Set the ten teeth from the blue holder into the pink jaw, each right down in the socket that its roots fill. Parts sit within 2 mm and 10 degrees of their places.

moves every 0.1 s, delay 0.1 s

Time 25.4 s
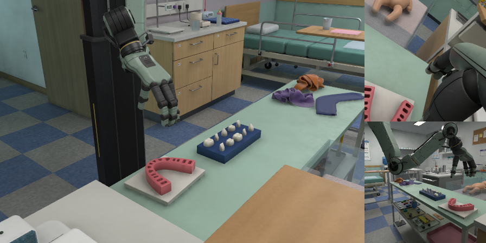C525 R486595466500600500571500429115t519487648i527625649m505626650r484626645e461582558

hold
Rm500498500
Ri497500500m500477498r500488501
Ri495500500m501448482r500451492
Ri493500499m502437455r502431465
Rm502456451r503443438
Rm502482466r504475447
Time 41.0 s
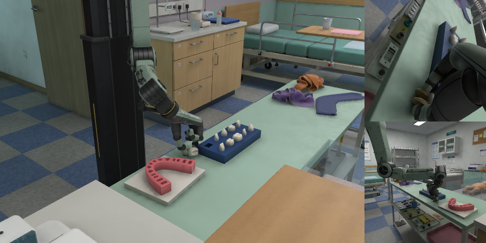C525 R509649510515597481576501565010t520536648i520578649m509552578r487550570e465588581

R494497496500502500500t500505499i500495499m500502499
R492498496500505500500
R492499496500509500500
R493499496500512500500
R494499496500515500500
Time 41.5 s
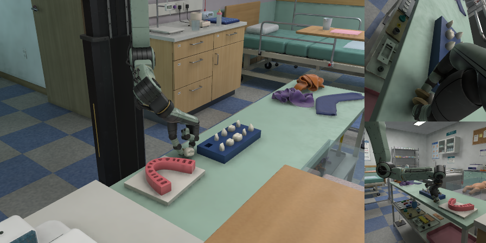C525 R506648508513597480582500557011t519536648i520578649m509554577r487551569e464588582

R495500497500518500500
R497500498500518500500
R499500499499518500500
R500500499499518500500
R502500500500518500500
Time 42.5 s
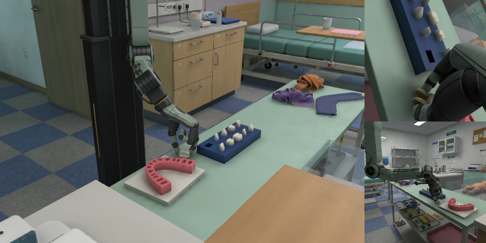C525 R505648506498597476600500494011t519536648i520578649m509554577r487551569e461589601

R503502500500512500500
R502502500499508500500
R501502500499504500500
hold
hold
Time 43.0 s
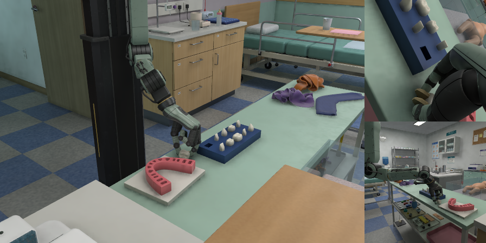C525 R506650506493597477597501475011t519536648i520578649m509554577r487551569e459589605

hold
Rt500503500i500498500
Rt500499500i500499500
Ri500501500
hold
Rt500499500i500501500
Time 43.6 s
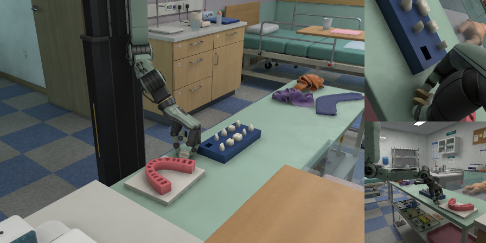C525 R506650506493597476597501475013t519534649i520579650m509554577r487551569e459589606

Ri500501500
Rt500495500i499505500m500500501r500500501
Rt500490500i499509500m500499506r500498505
Rt500488500i499511500m500498509r500498507
Ri500507500m499499509r500498507
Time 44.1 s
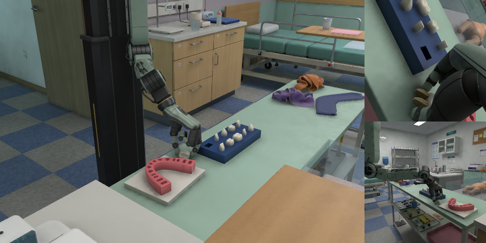C525 R506650506493597476597501475021t519529649i520585650m509553579r487550570e459589606

Ri500502500m499500506r500499505
Rr500500504
Rm500500502
hold
hold
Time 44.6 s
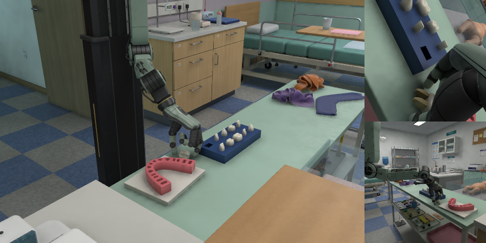C525 R506650506493597476597501475032t519521649i519592650m508552588r487548579e459589606

R500493500501500499500
R500487499502500499500
R499487498506500499500
R499489497511501498500
R500490494514501497500
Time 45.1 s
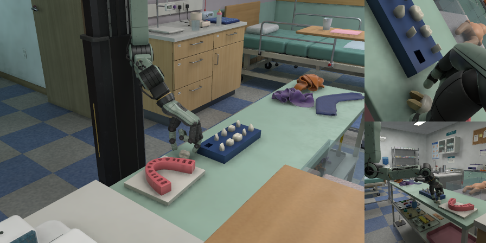C525 R506645506495598481597500475032t519521649i519591650m508552589r487549580e460589603

R499492492516501497500
R499493492517500497500
R498494492517500496500
R498496491517501496500
R498497491516501497500
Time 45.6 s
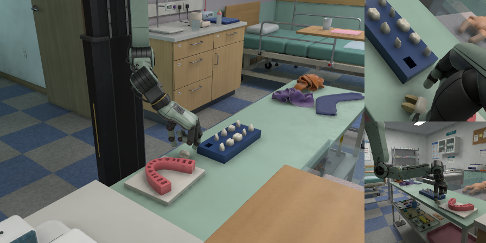C525 R505641503502599513597501474032t519521649i519591650m508552589r487549580e463589586

R498498492514500497500
R499499493512500497500
R499500495509501499500
R499500496506501499500
hold
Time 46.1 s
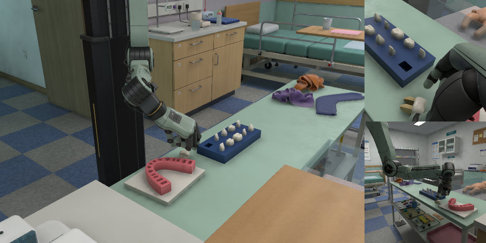C525 R505640500507593536596503473032t519521649i519591650m508552589r487549580e464586570

hold
hold
hold
R501508500
R502517500500499500500
R501518500
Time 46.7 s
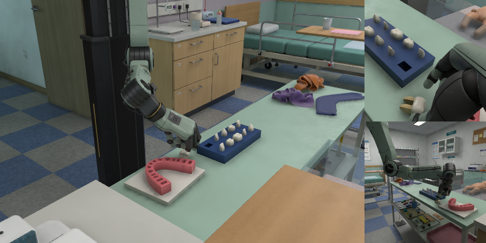C525 R505641500508593537596502473032t519521649i519591650m508552589r487549580e464585568

R500514500
R500510500
R500507500
hold
R500501499
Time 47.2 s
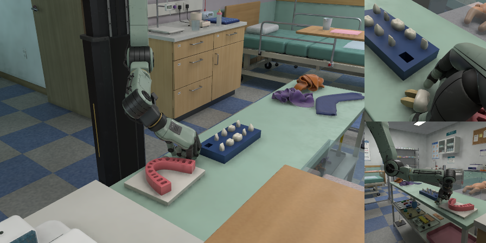C525 R505649500508593537597502474032t519521649i519591650m508552589r487549580e464585567

hold
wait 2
Rt500504500i500497500
Rt500505500i500495500
Rt500505500
Rt500504500i500495500
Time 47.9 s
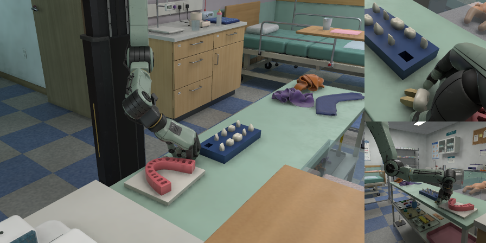C525 R505649500508593537597502474028t519524649i520589650m508552589r487549580e464585567

Rt500504500i500495500
Rt500504500i500495500
Rt500504500i500495500
Rt500504500i500495500
Rt500501500i500499500
Rt501504499i501495499m500500499r500500499
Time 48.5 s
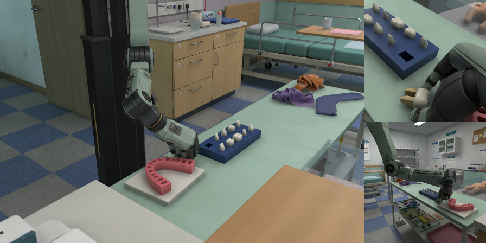C525 R505649500508593537597502474018t519530649i520582650m508552589r487549580e464585567

Rt501508498i501492498m500500496r500500496
Rt501509498i501491498
Rt500510498i501491498m500500496r500500496
Rm500500496r500500497
Rm500500496r500500497
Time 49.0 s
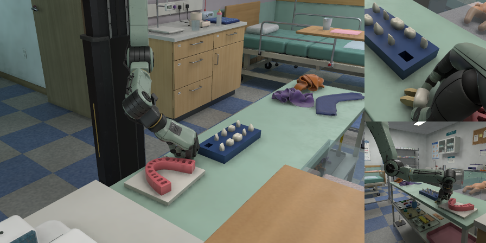C525 R505649500508593537597502474017t519531649i520581650m508552584r487549575e464585567

Rt501509498m500500496r500501497
hold
Rm500500496r500501497
R500499501
R500496501t501508498m500501497r500501497
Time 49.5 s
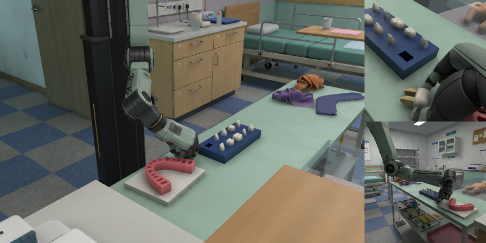C525 R505649500508593537597502474017t519531648i520581650m508552578r487550570e464585567

R500494500
R500491500t501508499m500501499r500501498
R500488500i501492498r500501499
R500485500
R500482500
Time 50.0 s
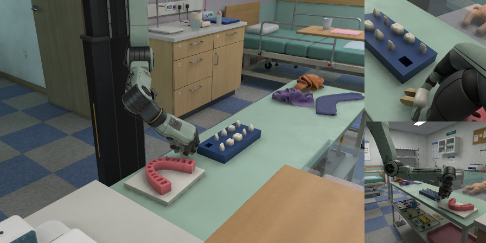C525 R505644500508593536597502474018t519531649i520581650m508554576r487551567e464585568

R500481500
R500482500
R500488500
R500495500
hold
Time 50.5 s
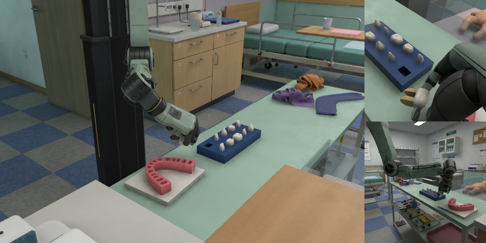C525 R505636500508593536597502474018t519531649i520581650m508554576r487552567e464585568

hold
hold
R500491500
R501481499498500501500
R501475497493500501500
R501474496489500502500
